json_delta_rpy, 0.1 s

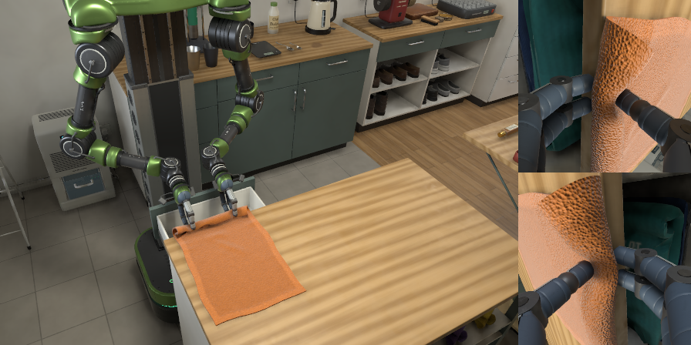R 384 -77 814, 72 -1 -69, -69 0 -72, 17, tips 0 -18 146, 12 16 147, -12 16 147. L 389 83 815, 69 -1 -72, 72 0 69, 17, tips 0 17 145, 12 -17 146, -12 -17 146. Base. Camera 1425 -376 1901, -69 37 -62, 46 89 2

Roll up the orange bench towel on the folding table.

{"right": {"grip": 0.05, "thumb": {"thumb_x": 0.0, "thumb_y": 3.5, "thumb_z": -1.9}, "index": {"index_x": 0.0, "index_y": -3.2, "index_z": -1.0}, "middle": {"middle_x": 0.0, "middle_y": -3.6, "middle_z": -1.0}}, "left": {"grip": 0.12, "thumb": {"thumb_x": 0.0, "thumb_y": -5.1, "thumb_z": -1.0}, "index": {"index_x": 0.0, "index_y": 4.1, "index_z": -1.0}, "middle": {"middle_x": 0.0, "middle_y": 4.1, "middle_z": -1.0}}}
